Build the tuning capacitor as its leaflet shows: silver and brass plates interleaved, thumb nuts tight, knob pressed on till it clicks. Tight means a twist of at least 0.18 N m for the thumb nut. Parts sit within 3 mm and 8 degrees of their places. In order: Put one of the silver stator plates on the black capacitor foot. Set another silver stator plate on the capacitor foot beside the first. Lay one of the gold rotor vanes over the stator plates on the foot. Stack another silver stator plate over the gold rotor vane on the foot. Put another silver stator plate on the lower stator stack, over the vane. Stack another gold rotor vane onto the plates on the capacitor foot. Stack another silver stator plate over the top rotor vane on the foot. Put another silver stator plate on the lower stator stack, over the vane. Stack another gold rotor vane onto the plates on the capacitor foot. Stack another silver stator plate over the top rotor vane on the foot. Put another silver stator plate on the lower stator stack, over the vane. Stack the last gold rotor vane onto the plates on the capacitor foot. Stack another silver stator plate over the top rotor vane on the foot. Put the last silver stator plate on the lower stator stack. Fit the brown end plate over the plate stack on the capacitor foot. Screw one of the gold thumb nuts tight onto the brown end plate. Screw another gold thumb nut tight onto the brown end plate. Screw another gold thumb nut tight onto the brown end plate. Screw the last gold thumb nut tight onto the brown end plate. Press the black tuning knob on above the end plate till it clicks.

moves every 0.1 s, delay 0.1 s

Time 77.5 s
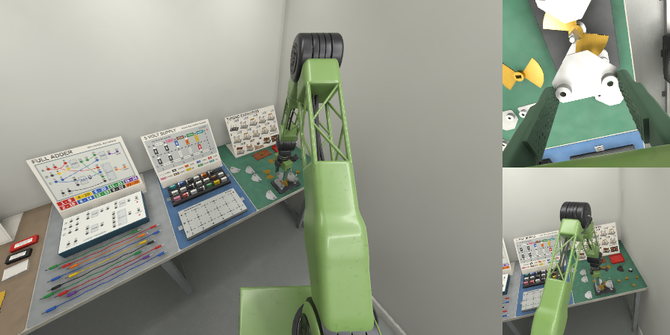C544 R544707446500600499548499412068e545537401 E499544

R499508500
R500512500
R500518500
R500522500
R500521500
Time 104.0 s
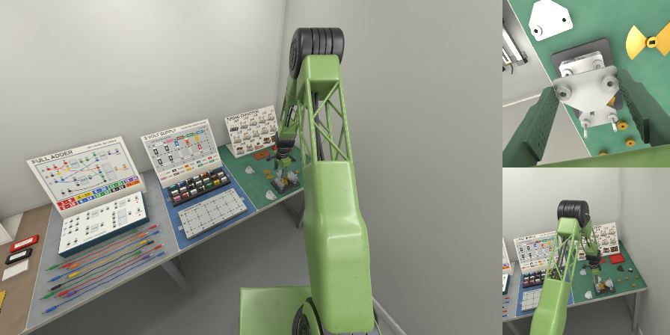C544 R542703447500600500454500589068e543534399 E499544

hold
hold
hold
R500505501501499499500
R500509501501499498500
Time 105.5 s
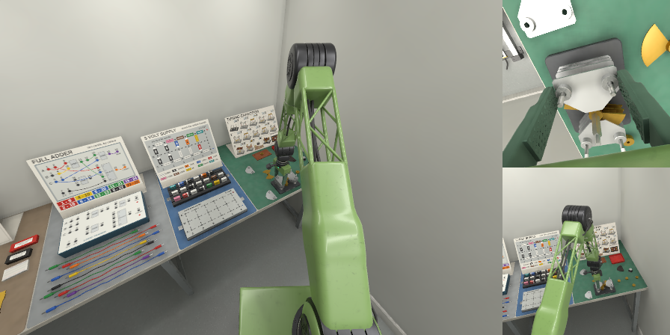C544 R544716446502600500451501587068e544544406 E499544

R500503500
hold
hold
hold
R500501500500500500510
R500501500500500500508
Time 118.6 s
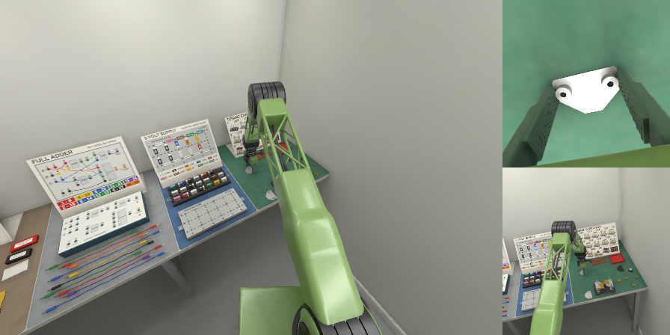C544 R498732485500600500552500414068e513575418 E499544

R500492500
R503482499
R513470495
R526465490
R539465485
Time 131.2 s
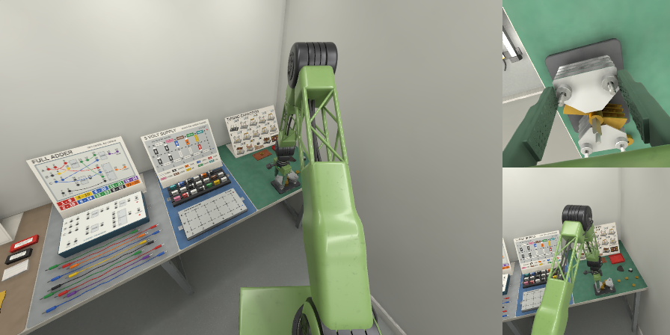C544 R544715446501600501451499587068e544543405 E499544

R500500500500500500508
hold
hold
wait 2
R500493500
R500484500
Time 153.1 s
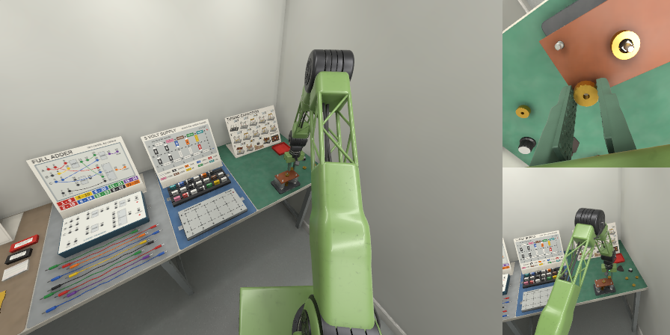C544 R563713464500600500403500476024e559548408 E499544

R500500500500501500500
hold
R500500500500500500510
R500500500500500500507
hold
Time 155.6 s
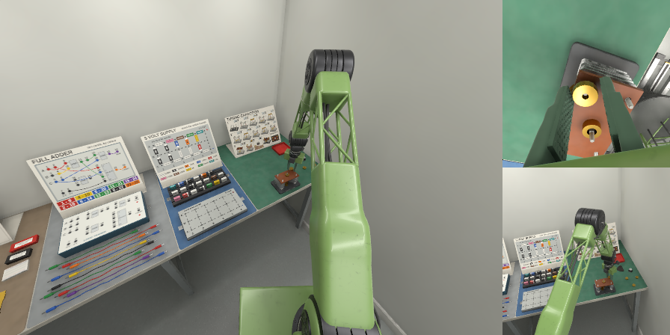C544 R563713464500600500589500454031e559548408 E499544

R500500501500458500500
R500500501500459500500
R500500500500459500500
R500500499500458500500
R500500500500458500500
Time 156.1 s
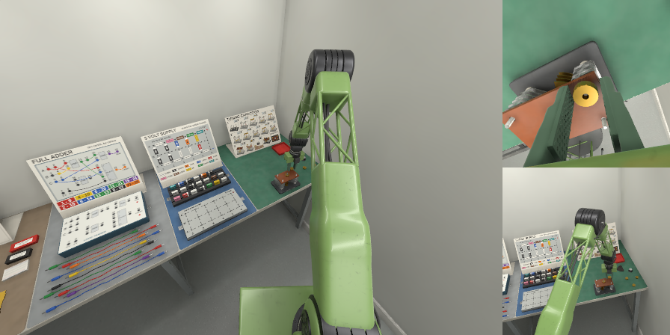C544 R563713465500600500593500537031e559548408 E499544

R500500500500459499500
R500500500500459499500
R500500500500458500500
R500500500500458500500
R500500500500459500500
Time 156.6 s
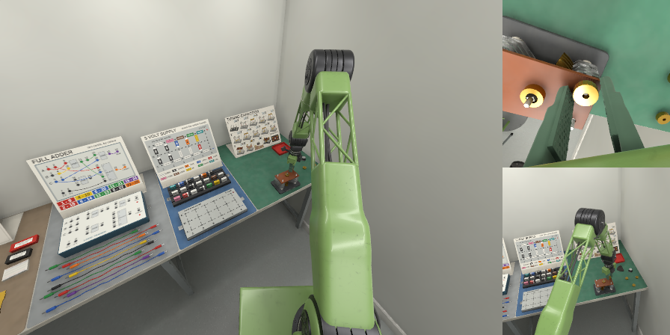C544 R563713465500600500539500592031e559548408 E499544

R500500500500459500500
R500500500500458500500
R500500500500458499500
R500500500500459499500
R500500500500459500500
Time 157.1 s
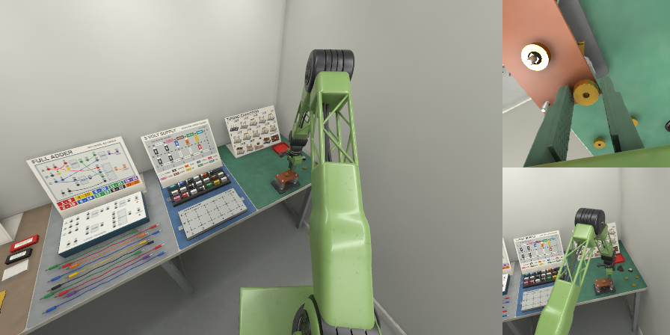C544 R563713465500600500462500593031e559548408 E499544

R500500500500458500500
R500500500500458500500
R500500500500461500500
R500500500500476500500
hold
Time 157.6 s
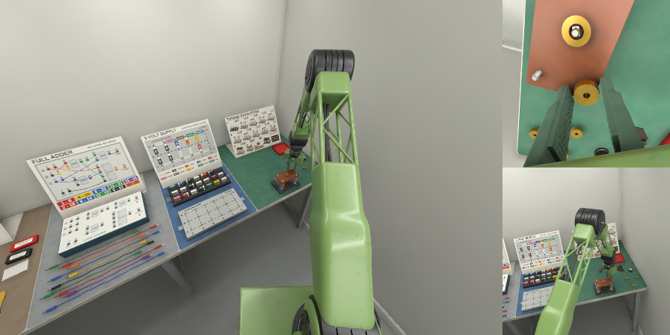C544 R563713465500600500410500543031e559548408 E499544

R500500500500499500500
hold
R500500500500500500488
hold
hold
hold
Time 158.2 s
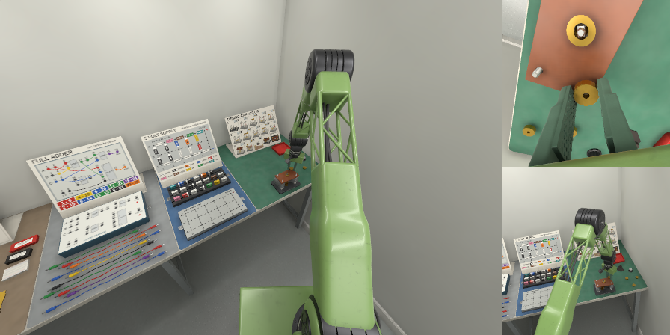C544 R563713465500600500409500540025e559548408 E499544

hold
R500500500500500500493
R500500500500510500500
R500500500500526500504
R500500500500538500500
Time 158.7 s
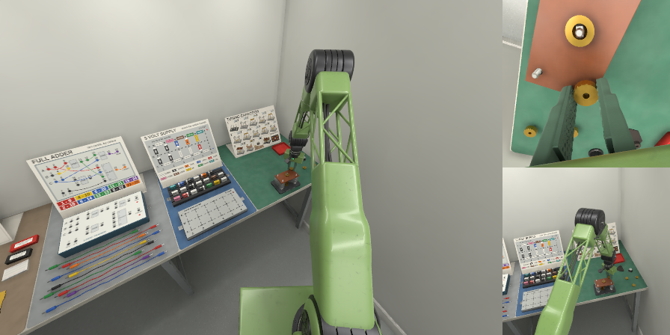C544 R563713465500600500411500546024e559548408 E499544

R500500500500541500500
R500500500500541500500
R500500500500542500500
R500500500500542500500
R500500500500542500500
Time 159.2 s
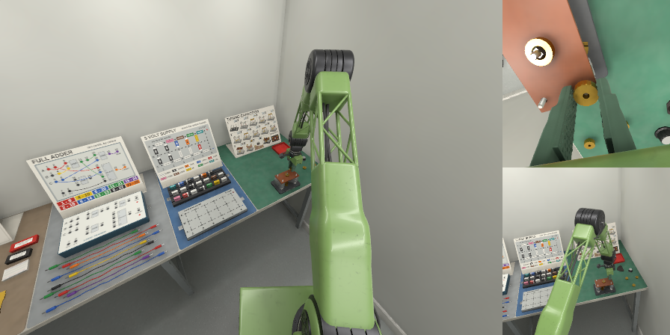C544 R563713465500600500459500591024e559548408 E499544

R500500500500542501500
R500500500500541501500
R500500500500541500500
R500500500500542500500
R500500500500542500500
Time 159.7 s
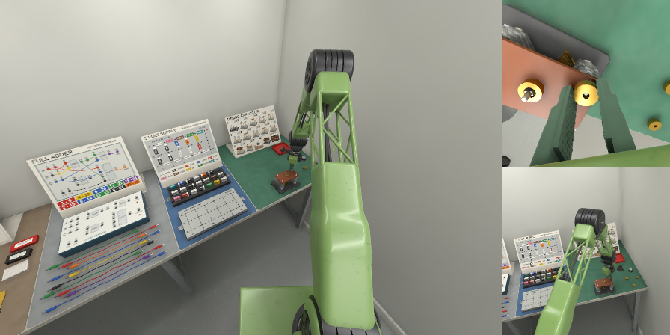C544 R563713464500600500542500591024e559549408 E499544

R500500500500541500500
R500500501500541500500
R500500501500542500500
R500500501501542500500
R500500501501542500500
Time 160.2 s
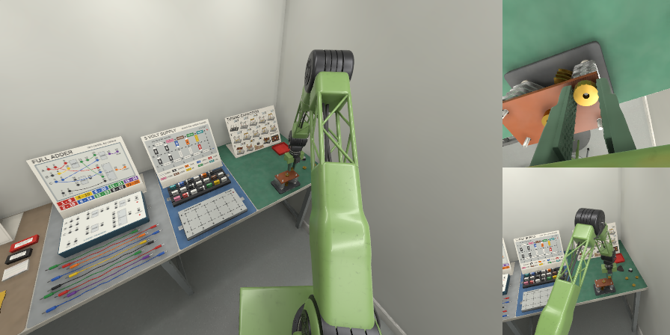C544 R563713464500600500594500534024e559549408 E499544

R500500501500542500500
R500500501500541500500
R501500501501541500500
R501499501501542500500
R501499501501542500500
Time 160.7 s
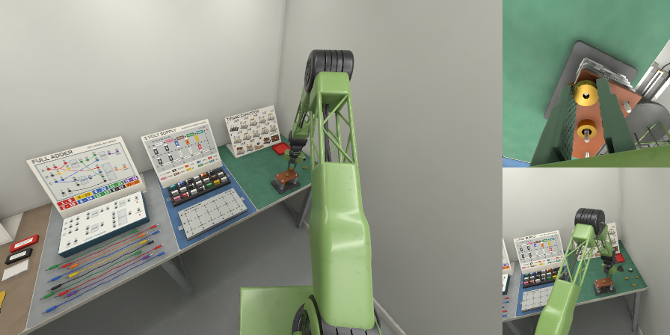C544 R563713464500600500594500465024e559549408 E499544

R500500501501541500500
R500500501501541500500
R501499501501542501500
R501499500501542500500
R501500500501542500500
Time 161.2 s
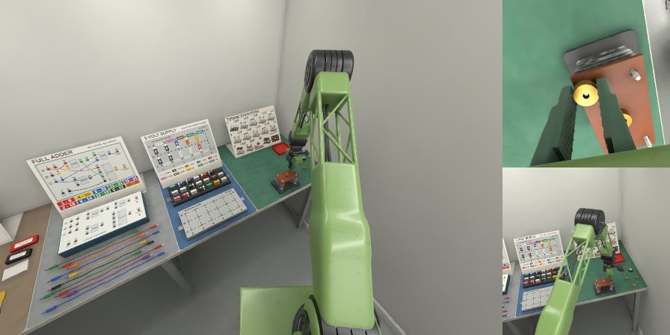C544 R563713464500600500534500406024e559549408 E499544

R501500500500542500500
R501500500500541500500
R501499500500532500500
R501499500500516500500
hold
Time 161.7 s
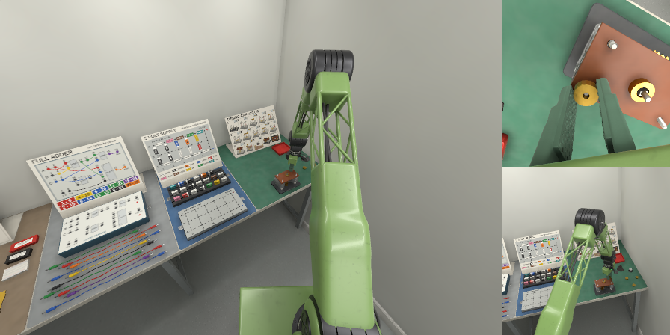C544 R563713464500600500463500407024e559549408 E499544

hold
R501499500500517500500
R501499500500534500500
R501499500500541500500
R501499500500542500500
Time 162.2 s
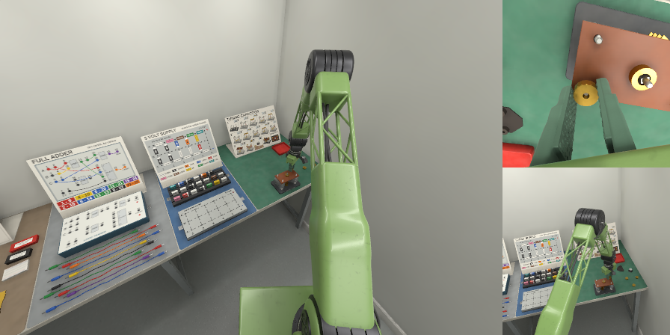C544 R563713464500600500437500422024e559549408 E499544

R501499500500541500500
R501499500500538500500
R501499500500524500500
R501499500500509500500
hold
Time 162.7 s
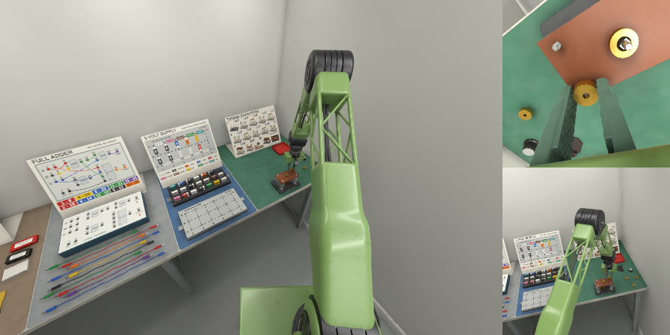C544 R563713465500600500402500478024e559549408 E499544

hold
R501499500500499500510
R501499500500499500507
hold
hold
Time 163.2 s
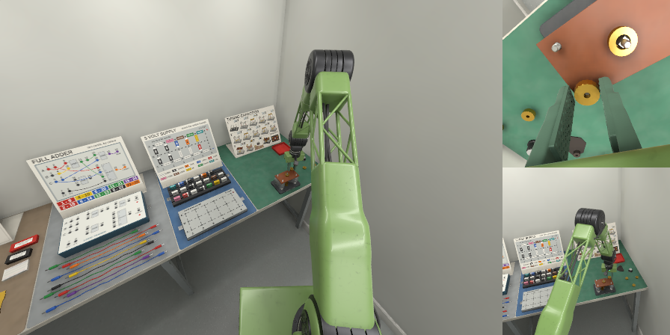C544 R563713465500600500402500479031e559549408 E499544

R499501500500497500500
R499500500500483500500
R500500500500467500500
R500500500500460500500
R500500500500459500500
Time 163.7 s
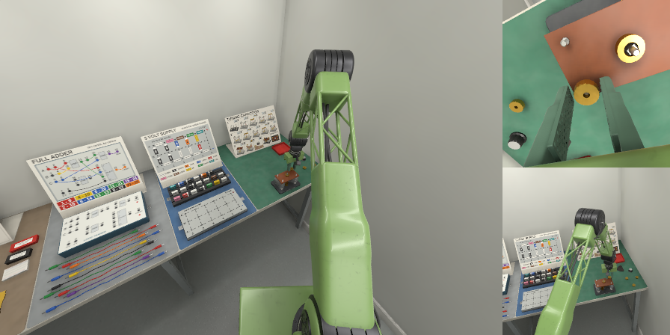C544 R563713465500600500411500455031e559549408 E499544

R500500500500458500500
R500500500500458500500
R500500500500458500500
R500500500500459500500
R500500500500459500500
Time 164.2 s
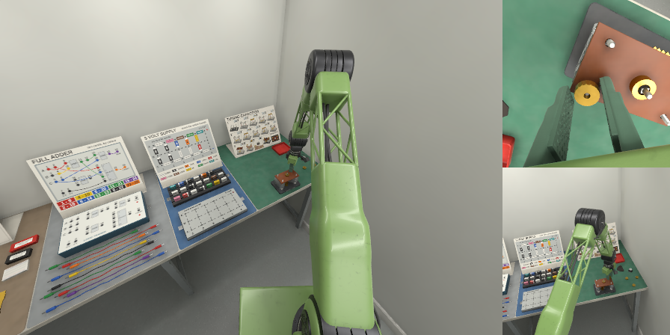C544 R563713465500600500461500408031e559549408 E499544

R500500500500458500500
R500500500500458500500
R500500500500459500500
R500500500500459500500
R500500500500458500500
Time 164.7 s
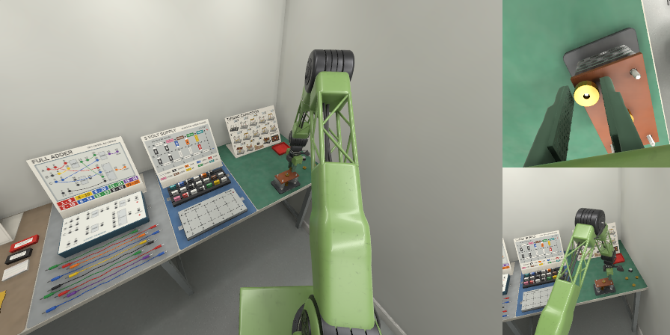C544 R563713465500600500538500407031e559549408 E499544

R500500500500458499500
R500500500500459499500
R500500500500459500500
R500500500500458500500
R500500500500458500500
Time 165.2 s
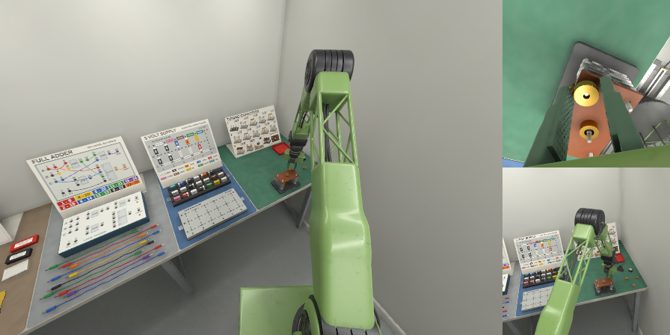C544 R563713465500600500592500461031e559548408 E499544

R500500500500459500500
R500500500500459500500
R500500500500458499500
R500500500500458499500
R500500500500459500500
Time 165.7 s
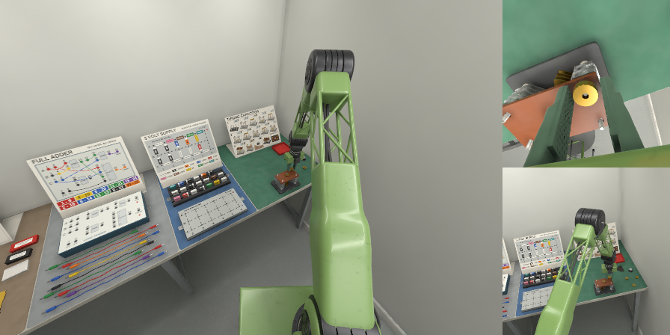C544 R563713465500600500589500545031e559548408 E499544

R500500500500459500500
R500500500500458500500
R500500500500458500500
R500500500500459499500
R500500500500459499500
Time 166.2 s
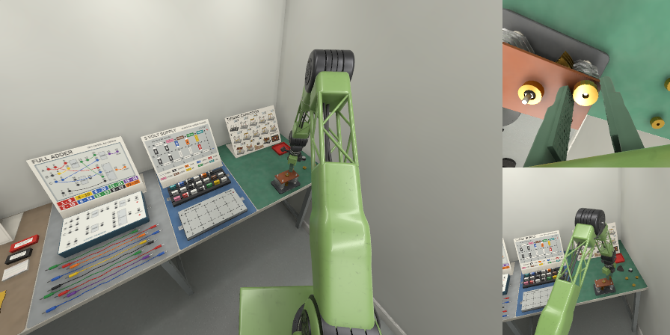C544 R563713465500600500539500592031e559548408 E499544

R500500500500458500500
R500500500500458500500
R500500500500459500500
R500500500500459500500
R500500500500458500500
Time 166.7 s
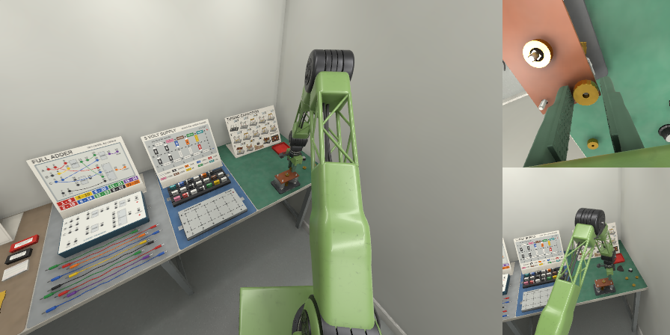C544 R563713465500600500462500593031e559548408 E499544

R500500500500458499500
R500500500500461499500
R500500500500476500500
hold
R500500500500499500500
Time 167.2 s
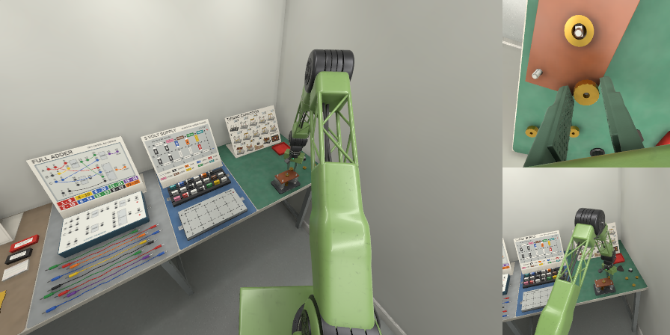C544 R563713465500600500409500542031e559548408 E499544

hold
R500500500500500500489
hold
hold
hold
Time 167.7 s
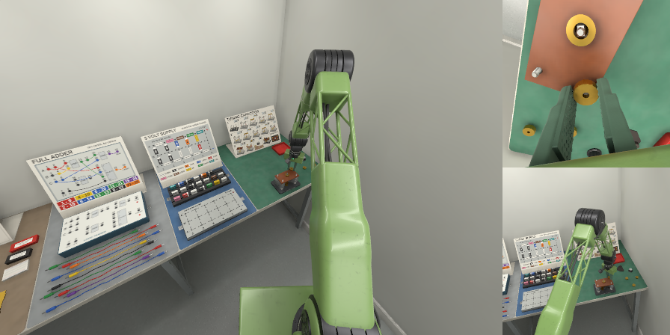C544 R563713465500600500409500540025e559548408 E499544

hold
R500500500500500500494
R500500499500510500500
R500500499500526500500
R500500500500538500500
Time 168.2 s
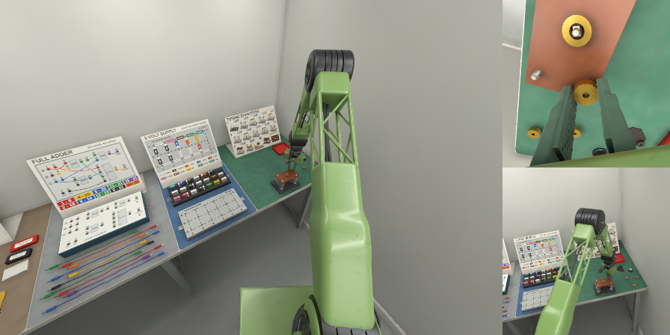C544 R563713465500600500414500550024e559549408 E499544

R500500500500542500500
R500500500500542501500
R500500500500541501500
R500500500500541500500
R500500500500542500500
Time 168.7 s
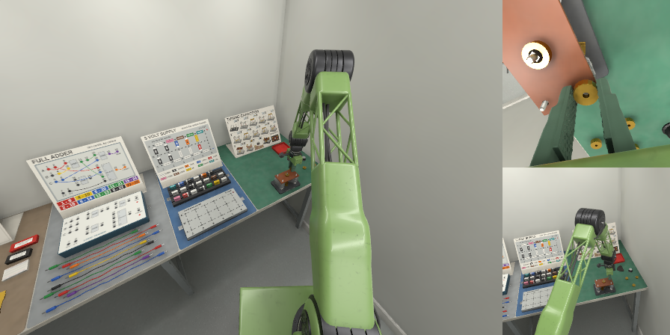C544 R563713465500600500473500596024e559549408 E499544

R500500500500542500500
R500500500500542500500
R500500500500542500500
R500500501500541500500
R500500501500541500500
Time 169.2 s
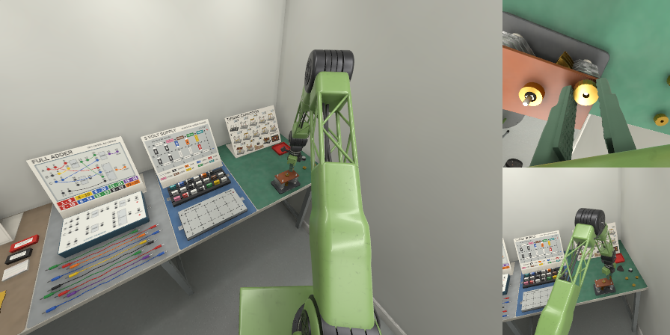C544 R563713464500600500550500587024e559549408 E499544

R500500501501542500500
R500500501501542500500
R500500501501541500500
R500500501501541500500
R500500501501542500500
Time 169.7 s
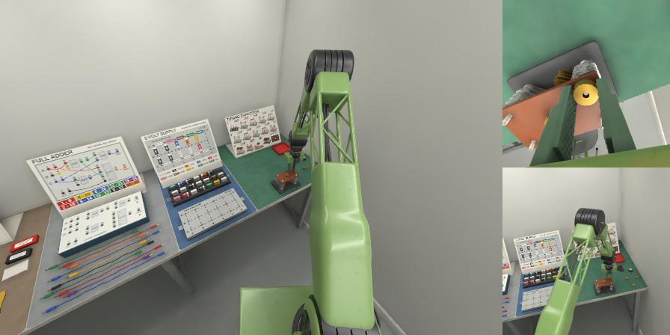C544 R563713464500600500596500527024e559549408 E499544

R500500501500542500500
R500500501500542500500
R500500501501542500500
R501500501501541500500
R501500501501541500500
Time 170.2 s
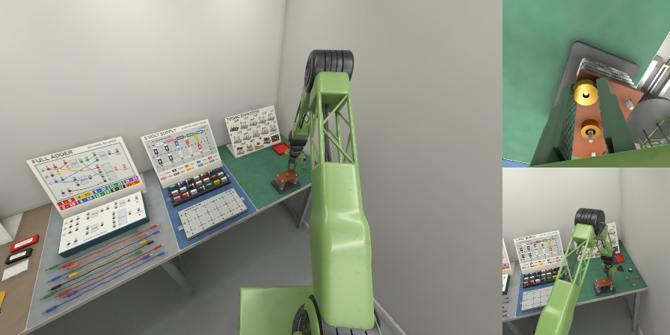C544 R563713464500600500587500450024e559549408 E499544

R501500501501542500500
R501500501501542500500
R501500501501542500500
R501500501501542500500
R501500501501541500500
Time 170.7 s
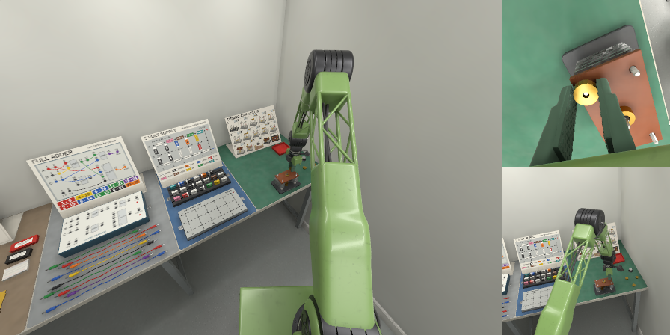C544 R563713464500600500534499406024e559549408 E499544

R501500501501541500500
R501500500501542500500
R501500500501533500500
R501500500501516500500
hold
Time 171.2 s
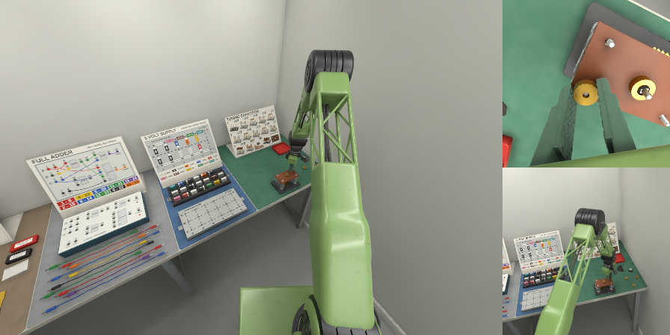C544 R563713465500600500460500408024e559549408 E499544

hold
R501500500500517500500
R501500500500534500500
R501500500501541500500
R501500500500541500500
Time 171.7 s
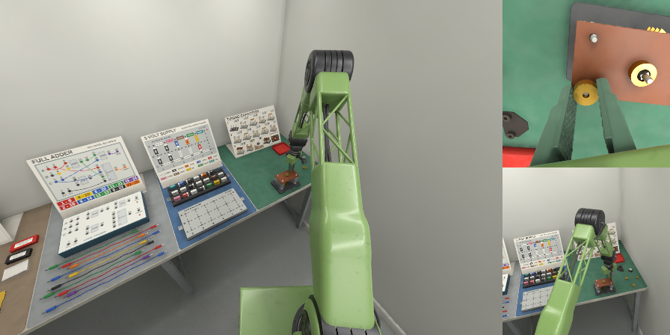C544 R563713465500600500432500427024e559549408 E499544

R501500500500541500500
R501500500500539500500
R501500500500525500500
hold
hold
